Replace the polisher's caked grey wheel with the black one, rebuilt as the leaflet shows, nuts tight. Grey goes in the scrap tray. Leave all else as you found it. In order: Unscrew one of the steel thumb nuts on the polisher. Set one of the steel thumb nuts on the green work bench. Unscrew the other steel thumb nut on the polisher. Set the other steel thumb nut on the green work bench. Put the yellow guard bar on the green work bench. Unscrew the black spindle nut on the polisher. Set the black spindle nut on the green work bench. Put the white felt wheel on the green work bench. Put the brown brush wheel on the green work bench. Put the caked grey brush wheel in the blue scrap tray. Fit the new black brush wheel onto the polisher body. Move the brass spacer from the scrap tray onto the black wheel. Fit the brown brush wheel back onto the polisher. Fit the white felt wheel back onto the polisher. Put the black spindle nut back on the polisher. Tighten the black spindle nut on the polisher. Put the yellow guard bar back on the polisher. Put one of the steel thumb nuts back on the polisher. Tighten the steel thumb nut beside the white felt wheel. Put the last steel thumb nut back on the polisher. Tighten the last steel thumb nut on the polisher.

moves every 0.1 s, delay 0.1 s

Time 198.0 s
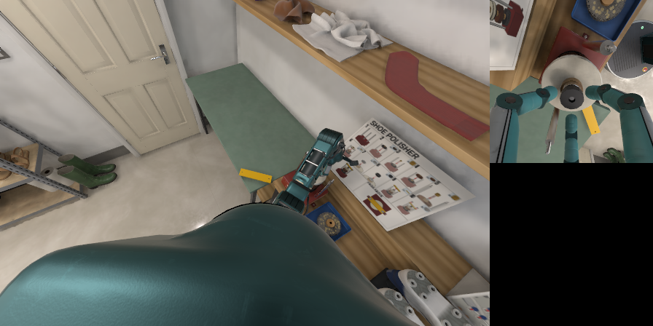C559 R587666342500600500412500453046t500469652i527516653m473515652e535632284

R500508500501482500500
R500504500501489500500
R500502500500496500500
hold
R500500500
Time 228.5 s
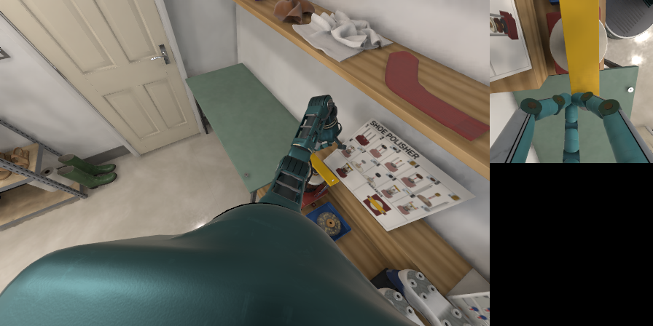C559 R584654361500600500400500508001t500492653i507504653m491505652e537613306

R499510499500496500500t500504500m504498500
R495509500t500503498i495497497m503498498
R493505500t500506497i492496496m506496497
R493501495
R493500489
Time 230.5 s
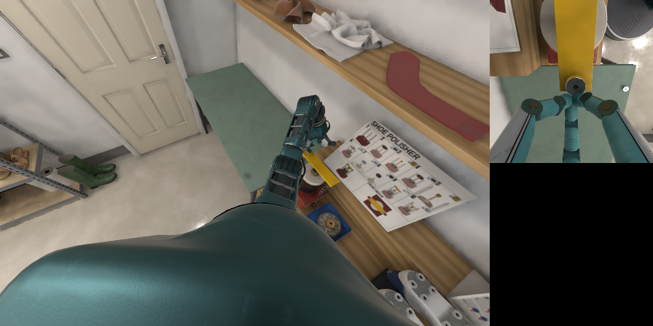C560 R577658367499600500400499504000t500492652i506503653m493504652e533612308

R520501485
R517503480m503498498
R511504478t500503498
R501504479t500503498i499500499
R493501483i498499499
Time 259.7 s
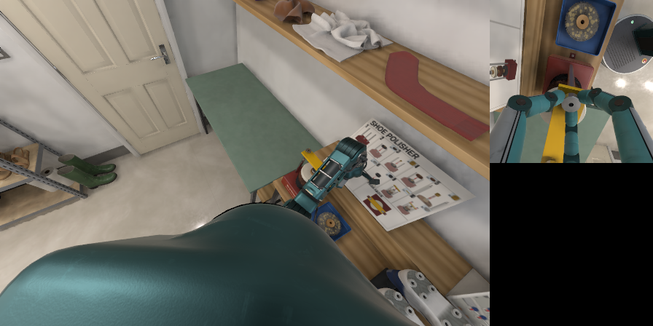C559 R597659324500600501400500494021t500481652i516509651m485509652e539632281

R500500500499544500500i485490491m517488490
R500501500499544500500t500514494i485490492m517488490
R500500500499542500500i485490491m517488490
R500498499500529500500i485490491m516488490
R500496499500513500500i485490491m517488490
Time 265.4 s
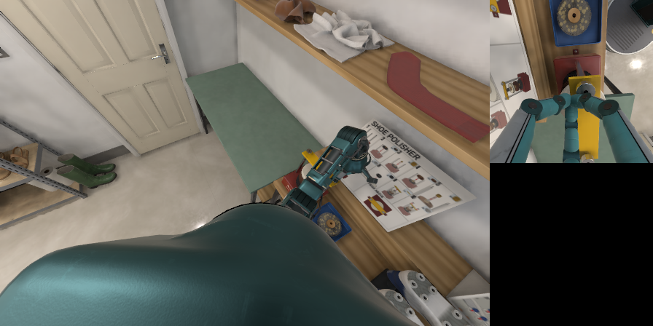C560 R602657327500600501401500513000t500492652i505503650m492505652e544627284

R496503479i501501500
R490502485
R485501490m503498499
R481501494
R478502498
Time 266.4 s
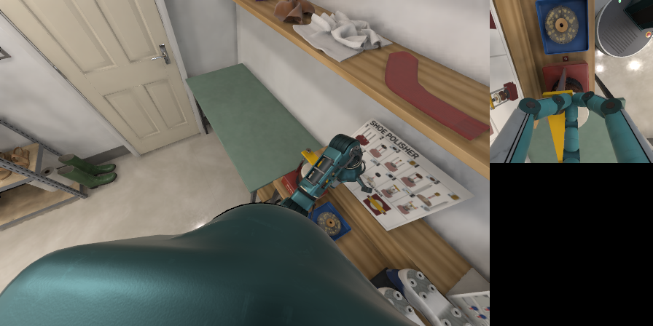C559 R592658321499600499401500513000t500493650i508505652m493504651e537633282

R505501523t500510496i486492492m513492492
R512501521501500499500m514492492
R517502516t500509496i486492492
R520502508t500509496
R520500500t500509496i488493493m512493493
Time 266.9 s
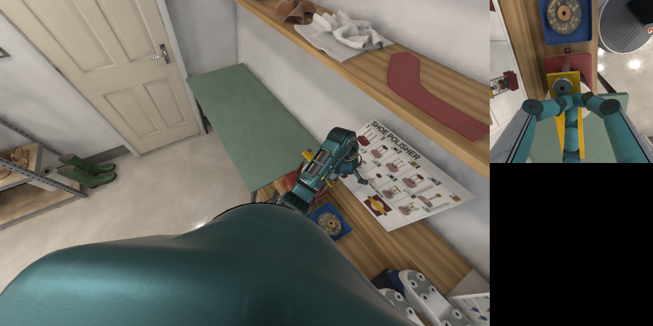C560 R595658328500600500401500513000t500494651i507504652m493504652e540629285

R517499494t500503499i497498498m504498498
R516500488
R514501483t500503498m504498498
R511503478t500503498i499499499
R506503478t500503498
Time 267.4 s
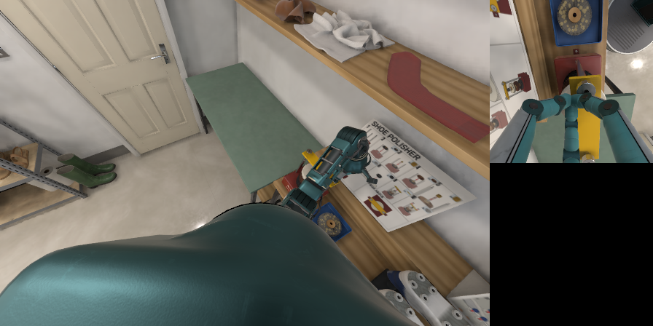C560 R602657327500600501401500513000t500492652i505503651m492504652e544627283

R502502486
R501496496i498499499
R499491502t500502499
R498490503
hold
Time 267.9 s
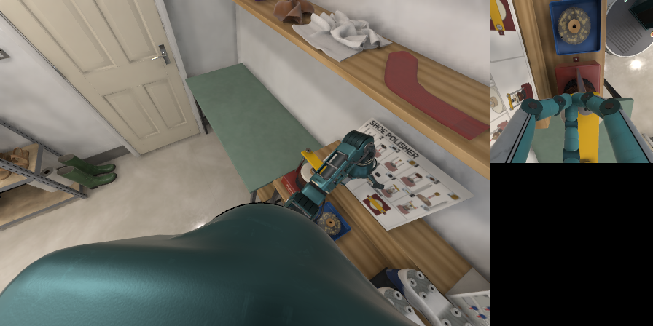C559 R603656323500600500401500513000t500493652i507504652m493504652e545628284

hold
R501499498
hold
R499499500500498500500t500501499i498499499m503498498
R497500501500495500500t500494500i504503500m496502500
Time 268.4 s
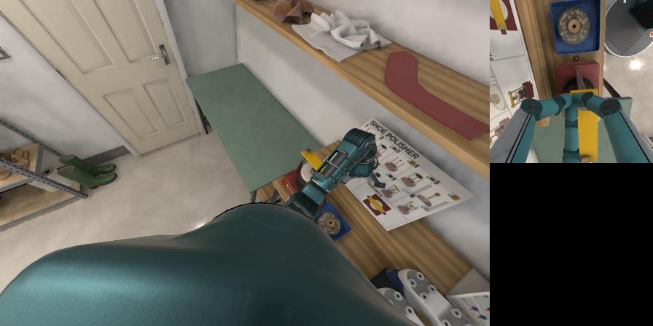C559 R603655323500600500401500513000t500492652i507504652m493504652e544627284

R495501501500492500500t500484501i513507501m488507501
R494501500500491500500t500480501i516509501m484509501
R494500500500490500500t500486500
R494500501500490500500t500494500i506504500m493504500
R494500501500490500500t500499500
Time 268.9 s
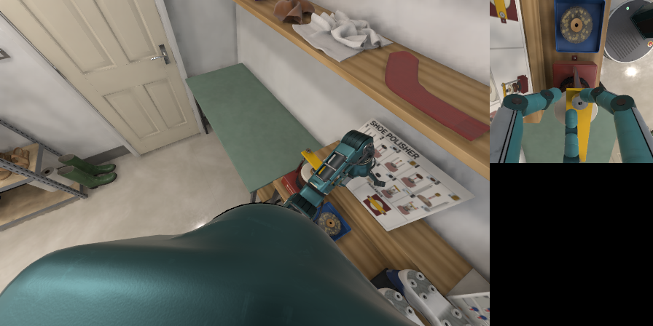C559 R600655323500600500400500498036t500473652i522513653m478513653e542630282

R494500501500490500500t500501500
R494500501500490500500
R494500500500491500500i499500500m501500500
R495502500500489500500t500501500
R497507500500486500500
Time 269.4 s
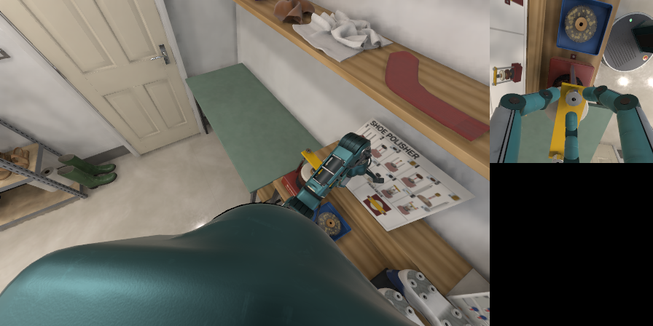C559 R597655324500600500402500480037t500473652i523513653m477513653e540632280

R499510500500483500500t500501500
R500509500501481500500
R501507500501483500500
R501504500500491500500
R500501500500497500500
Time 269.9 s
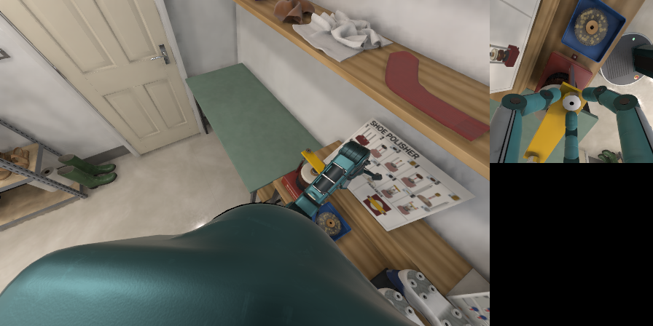C559 R597659324500600500411500454035t500474652i522513653m478513653e539634277

hold
hold
Rt500504500i496498500m505497500
R499501499500501501500i495497500
R499501499500503501500t500504500m505497500
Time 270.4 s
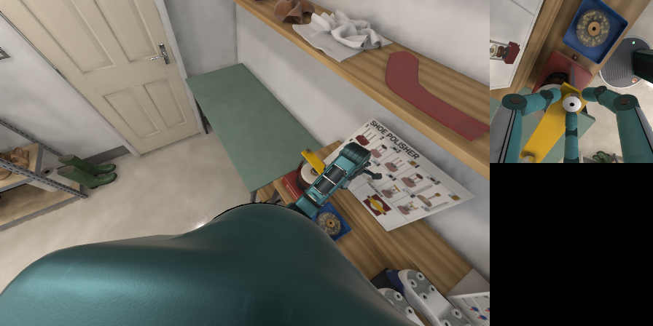C559 R597659324500600500412500452031t500476652i521512653m480512653e539634276

R500500500500505500500t500504500i495497499m505497499
R500500501500506500500t500504500i495497499m501499499
R500500500500510500500t500505500i498499500
R500500500500525500500t500504498i494497497m507496497
R500500500499542500500t500507496i490494494m513493494
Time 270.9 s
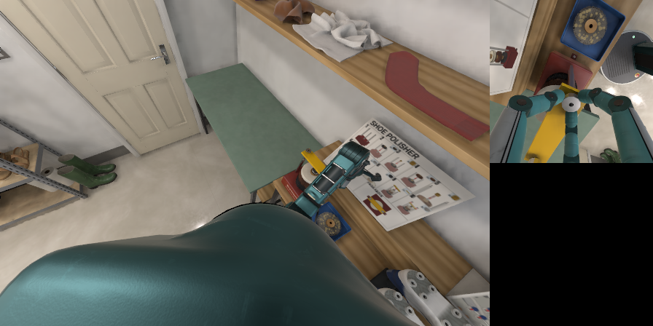C559 R597659324500600500408500461024t500480653i517510653m482510653e539634277

R500500500499552500500t500510494i486492492m516491492
R500500501499554500500t500511495i485492492m517490491
R500499501500554500500t500512494i484491491m518490490
R500499500500551499500i483491490m518490490
R501499500499533499500
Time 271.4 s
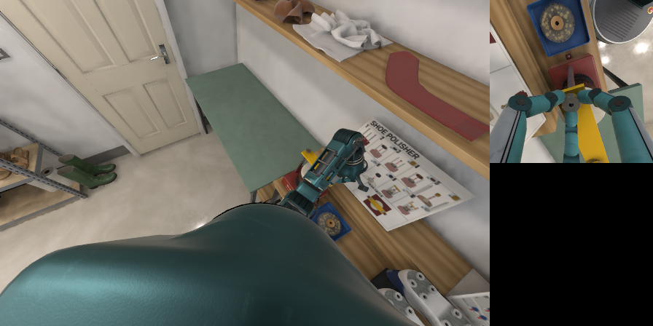C559 R597659324499600501415499553021t500481652i516509652m484509652e542626288

hold
R501499500500502500500
hold
Rt500508497i488494494m513493494
Rt500506498i491495496m510495496
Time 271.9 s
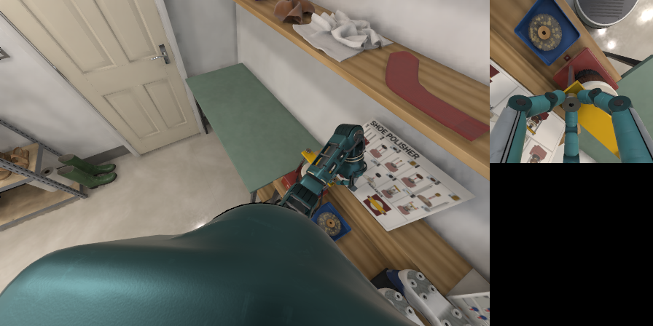C559 R597659324500600500428500569021t500481652i516509652m484509652e544624289

R500499500500498500500t500502499i497498499m503498499
R500499500500496500500t500500499i500500499m500500499
R500500500500495500500t500499500i501500500m499500500
R500500500500491500500t500498500i501501500m499501500
R500500500500475500500t500498500m499501500
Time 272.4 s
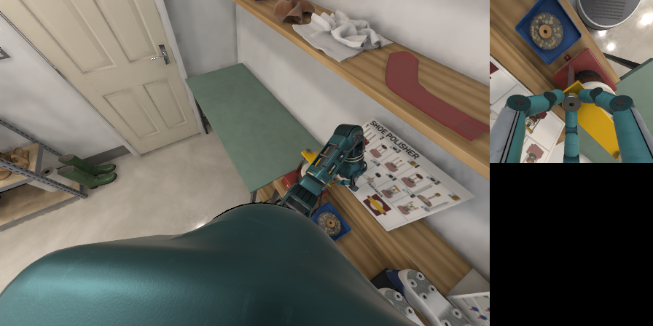C559 R597659324500600500422500563025t500479652i518511652m482510653e543625288

R500500500500457501500i501500499
R500500499500447500500
R500500499501445500500t500501500
R500500499501445500500
R500500500501448500500t500499500m499501500
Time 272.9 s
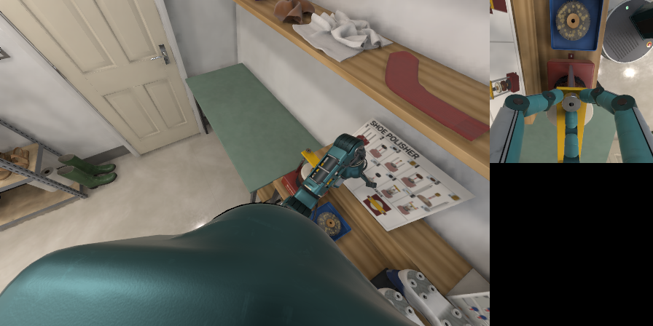C559 R597659324499600500402499480027t500479652i519511651m481511653e539633279

R501500500501467499500t500499500i501500501
R501500499500487499500i501501501
R500500500500498500500t500499501m499501500
hold
Rt500502500i498499500m503498500
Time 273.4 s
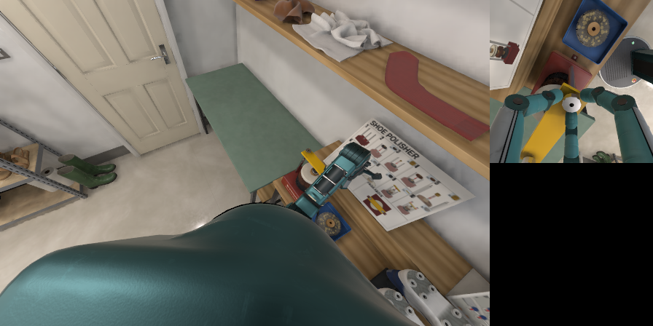C559 R597659324500600500412500452030t500477653i520511652m480512653e539634276

R500500500500503500500t500505500i496498500m505497500
R499500500500505500500t500505500
R499500500500506500500t500505500i496498500m501500500
R500500500500509500500t500503498i496498498m505497497
R500501500500526501500t500508496i489494495m512493494
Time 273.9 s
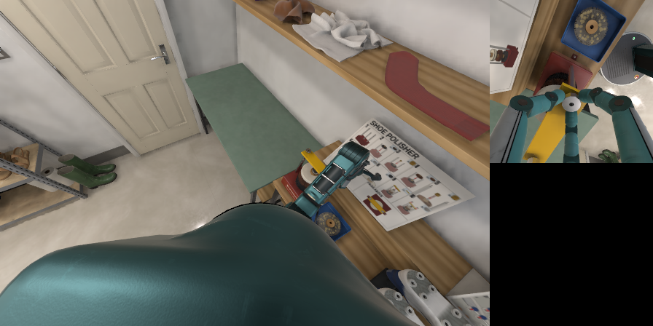C559 R597659324500600500409500458024t500481653i518510653m482510653e539634277

R499501500500544501500t500510495i487493493m514492493
R499500500499554500500
R500500500499552499500t500511495i487492493m514492493
R500499500499534499500t500512494i485492492m516491491
R500499500500514500500t500512494i484491491m517490491
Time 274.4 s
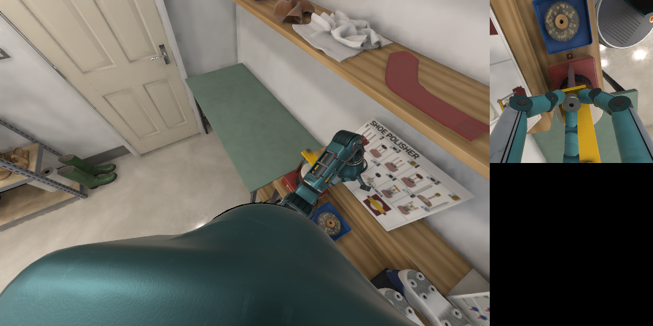C559 R597659323500600500407500536021t500482652i516509652m484509652e540629285

Rt500513494m518490490
R500499500500500500500
R500499500500503500500
R500499500500520500500
R500499500500536500500
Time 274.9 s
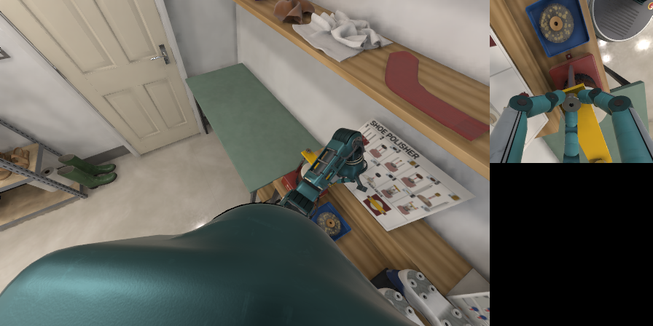C559 R597659324500600501412499548021t500482652i516509652m484509652e541627286

R500499500499529500500
hold
R500499500500502500500
hold
Rt500510495i487493493m513492493
